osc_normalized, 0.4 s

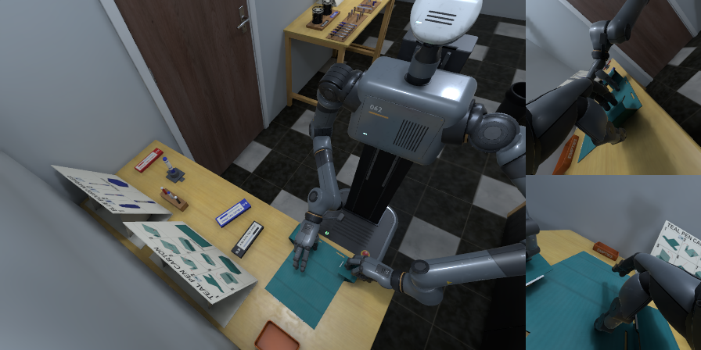R 494 -75 38, 37 19 -91, 93 -5 37, 96, tips 18 -9 122, 29 105 124, 6 107 125, -13 40 67. L 449 97 47, 19 -37 -91, 10 93 -35, 48, tips 17 -14 123, 26 -79 125, 6 -79 124, -13 -40 67. Base. Camera 791 52 1021, -43 -40 -81, -57 82 -10

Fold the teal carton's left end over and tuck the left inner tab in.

[0.000, 0.000, 0.000, 0.000, 0.000, 0.000, -1.00, 0.000, 0.000, 0.000, 0.000, 0.000, 0.000, 0.000, 0.000, 0.000, 0.000, 0.000, 0.000, 0.003, -0.025, -0.013, 0.036, -0.001, 0.012, -0.01, 0.000, 0.000, 0.000, 0.000, 0.000, 0.000, 0.000, 0.000, 0.000, 0.000, 0.000, 0.000, 0.000, 0.000, 0.000]
